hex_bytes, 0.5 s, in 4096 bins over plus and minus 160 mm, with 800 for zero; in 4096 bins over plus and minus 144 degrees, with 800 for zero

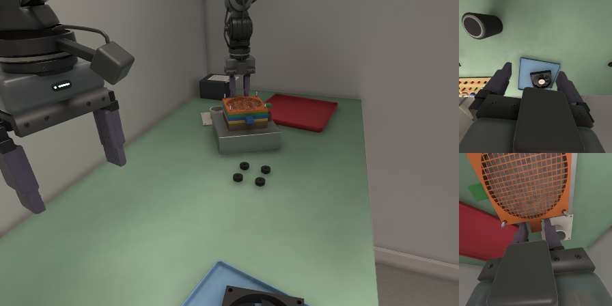R 28 321 965, 0 100 0, -99 0 -16, 36. L -178 185 280, 0 100 0, 53 0 84, 94. Base. Camera 453, -1 50 87, 100 2 0

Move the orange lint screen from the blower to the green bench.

803803802800801800FFF800800800800800800000800800800
